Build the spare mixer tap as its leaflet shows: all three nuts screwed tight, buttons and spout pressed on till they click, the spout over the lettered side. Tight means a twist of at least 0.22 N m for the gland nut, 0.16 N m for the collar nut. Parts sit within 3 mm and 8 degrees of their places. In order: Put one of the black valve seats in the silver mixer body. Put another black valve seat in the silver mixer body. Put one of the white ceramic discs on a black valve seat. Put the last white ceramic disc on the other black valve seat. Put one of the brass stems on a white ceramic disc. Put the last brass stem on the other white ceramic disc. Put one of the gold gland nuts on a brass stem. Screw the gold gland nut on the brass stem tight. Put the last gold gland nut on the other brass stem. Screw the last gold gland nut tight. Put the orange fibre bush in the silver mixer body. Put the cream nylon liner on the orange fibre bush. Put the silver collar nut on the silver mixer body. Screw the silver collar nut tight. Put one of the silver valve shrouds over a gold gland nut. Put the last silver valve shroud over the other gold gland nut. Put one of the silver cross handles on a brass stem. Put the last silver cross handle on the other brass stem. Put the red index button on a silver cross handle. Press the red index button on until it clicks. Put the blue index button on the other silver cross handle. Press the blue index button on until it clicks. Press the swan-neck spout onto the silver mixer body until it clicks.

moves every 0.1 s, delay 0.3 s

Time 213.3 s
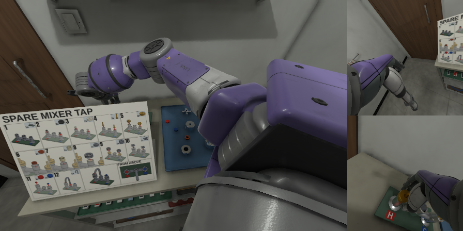C542 R419600371500600499507501600031t509524623i525569625m506571625r490540560e489529335 L394542207500600500586500449096t515512623i521394624m504394625r487393622e425531129 E440543

Rt516535486i495483494m500483493
Rt513528491i496487496m500487495
Rt504510499i499495499m500495499r500500501
Rt500499500i501500500m499500500r500499501
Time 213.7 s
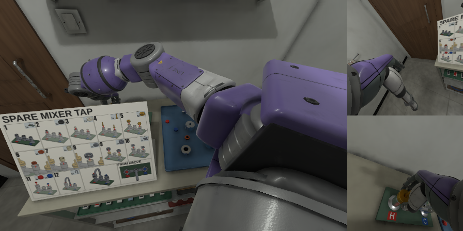C542 R419600371500600499522500598029t507525623i526569625m506570625r490542556e485531333 L394542207500600500586500449096t515512623i521394624m504394625r487393622e425532129 E440543

Rt500499500i501501500m500501500
Rt501499500i500502500m500502500
R500500499t501499500i500502500m500502500
Rt503494500i500505500m500505500r500500501
Rt506491500i499508500m500510499r500499505
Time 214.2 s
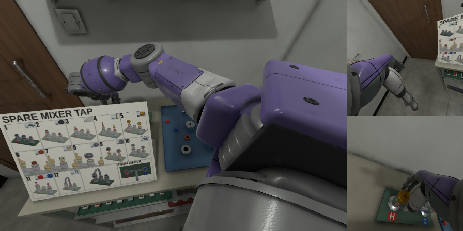C542 R419600371500600499522500597033t506523624i526570625m505571625r490541557e485531333 L394542207500600500586500449096t515512623i521394624m504394625r487393622e425532129 E440543

Rt506493501i498506500m501507500r500499506
Rt505497501m501502500r500499506
Rt503500500r500500504
R500499500t502501500i499500500m500498500r500500503
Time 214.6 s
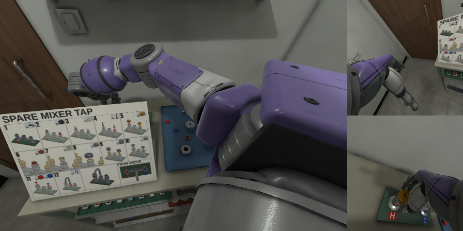C542 R419600371500600499522501597045t509517624i526576625m506577625r490541559e485531333 L394542207500600500586500449096t515512623i521394624m504394625r487393622e425532129 E440543

R500498500
R500497500
hold
hold
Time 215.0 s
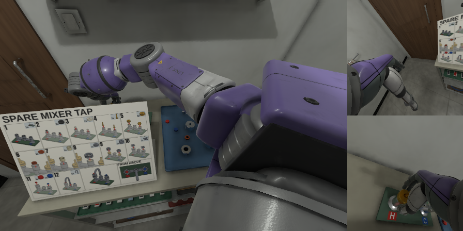C542 R419600371500600499522501597050t514514624i524579625m506579625r490540565e485531333 L394542207500600500586500449096t515512623i521394624m504394625r487393622e425532129 E440543

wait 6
R500488501
R500475501
R503460500e509477503
R509455499500499500500e515471505
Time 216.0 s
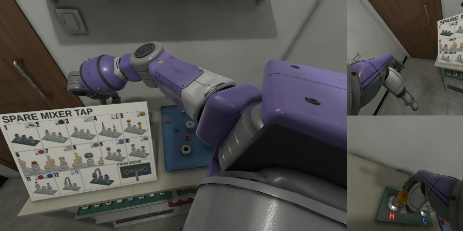C542 R419599371500600499522501597049t515515624i524579625m506579625r490540566e485530333 L394542207500600500586500449096t515512623i521394624m504394625r487393622e425532129 E440543

R524458498500497500500e530472513
R538469496500495500500
R549479496500495500500
R551484496500495499500
